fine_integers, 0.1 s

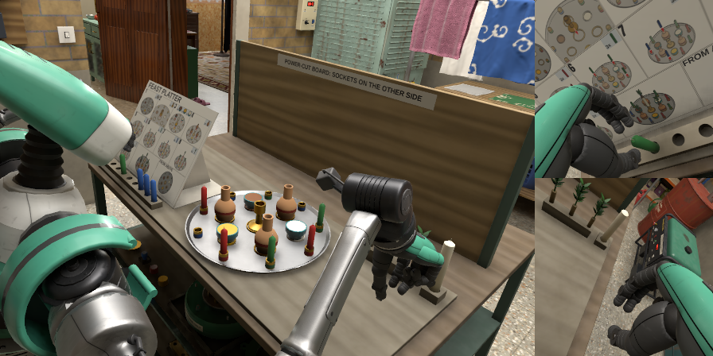R 448 -460 207, -1 0 -100, 99 -12 -1, 23, tips 15 28 124, 24 66 125, 6 66 125, -10 40 66, -22 39 59. L 406 468 115, 0 0 -100, -99 -17 0, 27, tips 15 -26 124, 23 -68 126, 7 -67 125, -10 -41 65, -21 -39 60. Base. Camera -29 -672 620, 61 65 -45, 75 -65 7
44805,-45995,20716,-23511,-20803,94,2325,1521,2774,12402,2388,6580,12518,647,6618,12511,-967,4011,6586,-2159,3914,5899,40583,46841,11533,24011,-20234,-41,2699,1533,-2581,12434,2333,-6809,12582,668,-6750,12516,-995,-4058,6541,-2109,-3894,5952,0,0,0

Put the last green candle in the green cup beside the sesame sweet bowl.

44801,-45987,20723,-23512,-20804,92,2294,1535,2761,12404,2343,6588,12517,645,6651,12513,-969,4020,6563,-2134,3915,5865,40631,46702,9201,24008,-20234,-29,1841,1533,-3081,12434,2333,-6209,12582,668,-6250,12516,-998,-4058,6558,-2072,-3899,5952,2,-8,-2
